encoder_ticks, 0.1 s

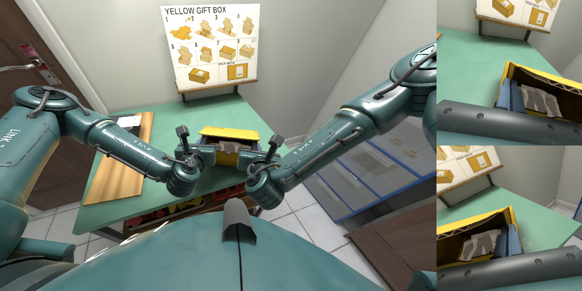R joints 105 13 -133 131 21 -99 141, 447 -83 859, 93 -6 -37, -8 -100 -4, 2. L joints 88 31 -119 133 3 -96 118, 456 95 859, 93 -2 -37, 0 -100 5, 2. Torso joints 290. Base. Head 6 47. Camera 108 8 1217, 68 7 -73, 10 -100 0
3238,2192,536,3541,2287,924,3650,2,3050,2397,696,3558,2083,956,3388,2,290,0,0,2048,2113,2584

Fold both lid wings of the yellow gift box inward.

3248,2201,547,3548,2303,949,3633,42,3056,2394,708,3556,2115,962,3373,42,290,0,0,2048,2113,2584
